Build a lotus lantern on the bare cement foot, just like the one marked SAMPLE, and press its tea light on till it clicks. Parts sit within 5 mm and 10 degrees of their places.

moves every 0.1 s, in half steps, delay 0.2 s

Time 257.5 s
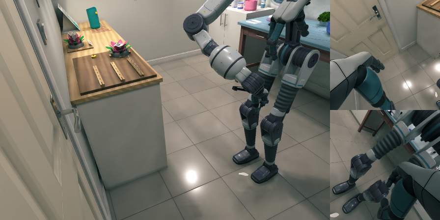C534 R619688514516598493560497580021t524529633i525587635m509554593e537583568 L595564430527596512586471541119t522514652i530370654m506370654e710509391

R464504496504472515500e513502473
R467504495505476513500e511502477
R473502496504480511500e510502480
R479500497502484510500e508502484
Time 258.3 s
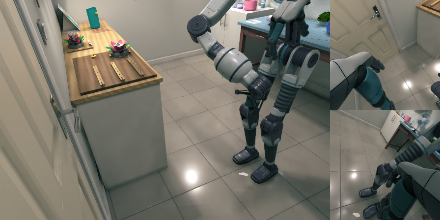C534 R607690513501600500531500595021t524529633i525587635m509554593e540584561 L595564430527596512586471541119t522514652i530370654m506370654e710509391

hold
hold
hold
hold
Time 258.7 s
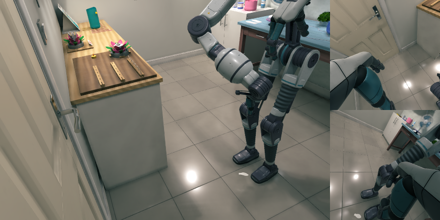C534 R606690513500600500529500596021t524529633i525587635m509554593e540584561 L595564430527596512586471541119t522514652i530370654m506370654e710509391

hold
hold
R504506502 L500506500
R507516504e498522499 L500518500501500498500e496512498
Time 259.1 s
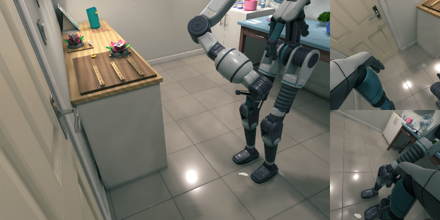C534 R606690513500600500529500596021t524529633i525587635m509554593e540584561 L595564430527596512586471541119t522514652i530370654m506370654e710509391

R509528504501500498500e494540499 L500532500e495524496
R509538504e487558498 L500542500501500498500e495536496
R501540498500500500500e483560498 L498542499501500498500e499540497
R502550501e487568498 L500552500e499544497
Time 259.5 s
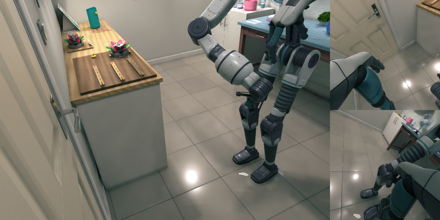C534 R608695514502600501529499596021t524529633i525587635m509554593e540591560 L595569430528595513586469541119t522514652i530370654m506370654e710513390

R500554500e489568499 L500554500e501546498
R498550499e490564497 L503550499e503544499
R498544499500500500500e489560499 L501550498e500544500
R496542498e489556499 L502560501502500496500e495546497
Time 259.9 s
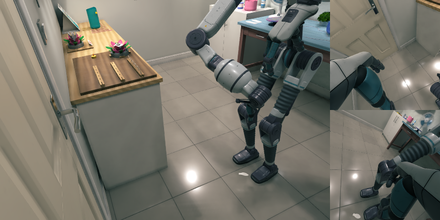C534 R609705514502600500529499596021t524529633i525587635m509554593e537605560 L595580430529595513586469541119t522514652i530370654m506370654e709523390

R498540499e489554499 L502564501504500493500e489548495
R498540499e492554498 L502572501504500491500e487548494
R498542499e494554499 L504574502504500493500e487548494
R496542498e494552499 L504570502504500493500e491548496
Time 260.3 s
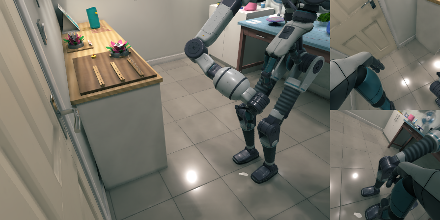C534 R608714514502600500529499596021t524529633i525587635m509554593e535617560 L595592430532594515585465540119t522514652i530370654m506370654e707532389

R496542498e494550499 L505566503503500495500e491546496
R498540499499500502500e495548497 L505564503503500495500e491544496
R498538499e495548497 L504558502503500495500e493544496
R498542499e496550498 L504562502503500495500e491546496
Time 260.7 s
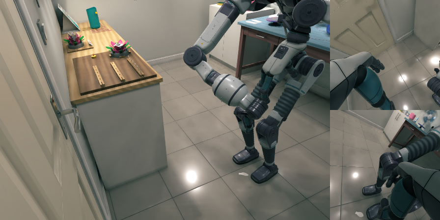C534 R608723514502600501529499596021t524529633i525587635m509554593e534627560 L596607430536592517583460539119t522514652i530370654m506370654e706542388

R498546499e498550499 L504564502503500495500e493546496
R496544498e498548499 L504560502503500495500e493544496
R498540499e498546499 L504554502502500496500e495542497
R498540499e498546499 L505554503502500496500e495540497
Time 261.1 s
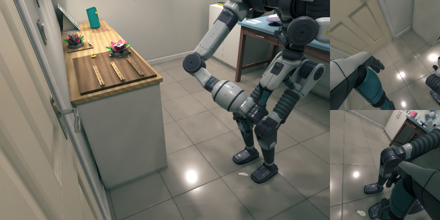C534 R607732514501600500529499596021t524529633i525587635m509554593e533638560 L597620431540590519581456538119t522514652i530370654m506370654e704551387

R498542499499500502500e498546499 L504552502502500496500e495540497
R498542499e498546499 L504552502503500495500e493542496
R498542499e498546499 L502552501e493542496
R496540498e496544498 L502550501502500496500e495542497
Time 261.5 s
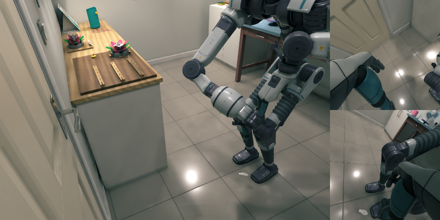C534 R607740514501600500529500596021t524529633i525587635m509554593e532647560 L598631431542588520580453538119t522514652i530370654m506370654e703560387

R498534499e494542499 L502542501e496540498
R498524499e494532499 L502528501501500498500e498532499
R498512499e496518498 L502514501
R496504498
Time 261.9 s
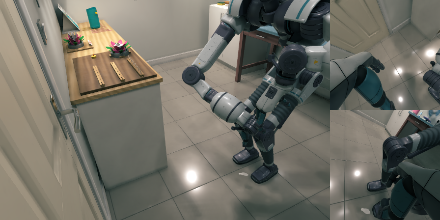C534 R607748513501600500529500596021t524529633i525587635m509554593e531656560 L599640431544587521579451537119t522514652i530370654m506370654e702568387

hold
hold
hold
hold
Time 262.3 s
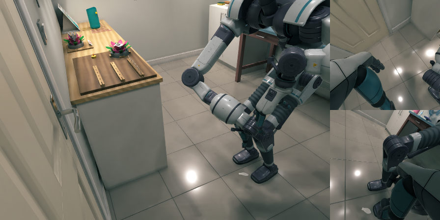C534 R606749513501600500529500596021t524529633i525587635m509554593e531656560 L599641432545587521579451537119t522514652i530370654m506370654e702569387

L500502500
hold
hold
hold
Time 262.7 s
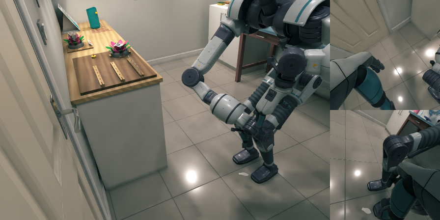C534 R606749513501600500529500596021t524529633i525587635m509554593e531656560 L599641432545587521579451537119t522514652i530370654m506370654e702569386

hold
hold
hold
hold
hold
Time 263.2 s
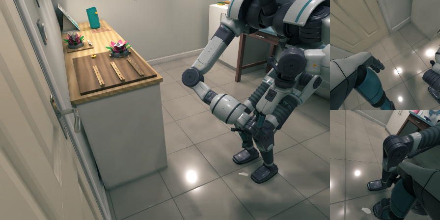C534 R606749513501600500529500596021t524529633i525587635m509554593e531656560 L599641432545587521579451537119t522514652i530370654m506370654e702569386

hold
hold
hold
hold
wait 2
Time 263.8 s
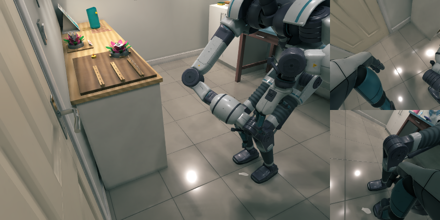C534 R606749513501600500529500596021t524529633i525587635m509554593e531656560 L599641432545587521579451537119t522514652i530370654m506370654e702569386

hold
hold
hold
hold
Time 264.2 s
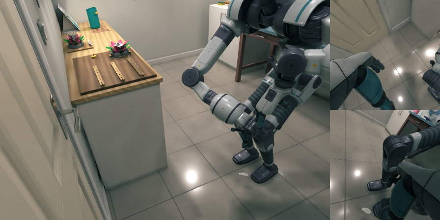C534 R606749513501600500529500596021t524529633i525587635m509554593e531656560 L599641432545587521579451537119t522514652i530370654m506370654e702569386

hold
hold
hold
hold
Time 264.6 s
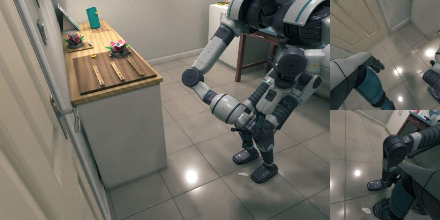C534 R606749513501600500529500596021t524529633i525587635m509554593e531656560 L599641432545587521579451537119t522514652i530370654m506370654e702569386

hold
hold
hold
hold
hold
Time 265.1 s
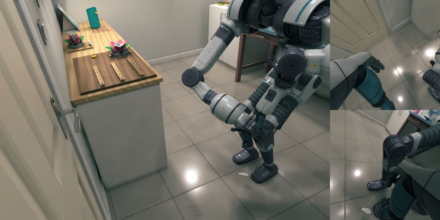C534 R606749513501600500529500596021t524529633i525587635m509554593e531656560 L599641432545587521579451537119t522514652i530370654m506370654e702569386

hold
hold
hold
hold
hold
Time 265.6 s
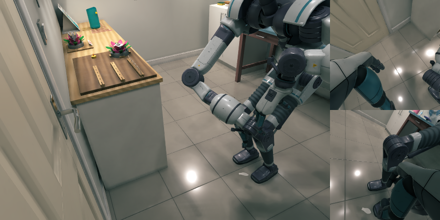C534 R606749513501600500529500596021t524529633i525587635m509554593e531656560 L599641432545587521579451537119t522514652i530370654m506370654e702569386

hold
hold
hold
hold
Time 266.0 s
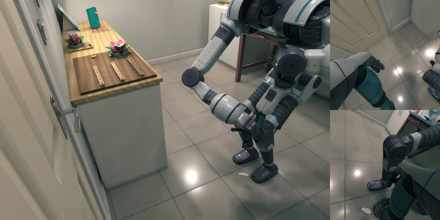C534 R606749513501600500529500596021t524529633i525587635m509554593e531656560 L599641432545587521579451537119t522514652i530370654m506370654e702569386

hold
hold
hold
hold
